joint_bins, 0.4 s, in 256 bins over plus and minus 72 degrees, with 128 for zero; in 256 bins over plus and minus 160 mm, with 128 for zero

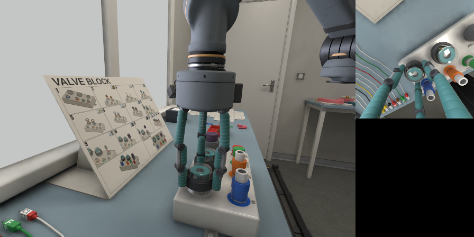R joints 9 -47 45 92 -13 50 -163, 538 227 83, -1 0 -100, 14 -99 0, 57. Torso joints 773. Camera 496 542 269, 27 -94 -22, -96 -28 3

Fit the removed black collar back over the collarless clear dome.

128 128 129 128 128 127 128 95 128
